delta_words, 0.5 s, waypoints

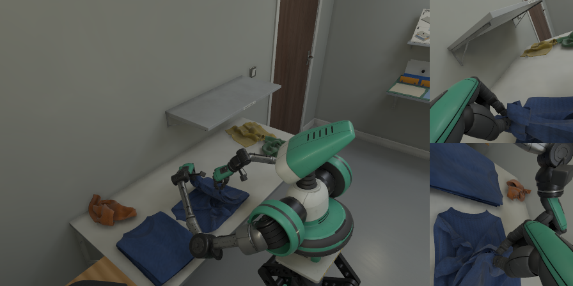R 11 992 1172, -2 97 23, -99 1 -14, 0, tips 16 44 124, 17 60 126, 7 45 63, -10 43 56, -22 42 51. L -128 992 1261, 19 90 40, 3 40 -92, 0, tips 15 -36 124, 17 -51 125, 6 -45 63, -10 -43 56, -22 -42 51. Base. Camera 1170, -1 53 85, 100 2 0

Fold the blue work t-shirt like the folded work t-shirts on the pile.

R left 37 down 59 near 47 tipaway 5 cw 1 tipright 3 open 1t501521491i503480492m500500500r500500500l501499501 L left 36 down 59 near 46 tipaway 2 tipright 3t502478492i504521490m500501501r500501500l501501501 B500499500
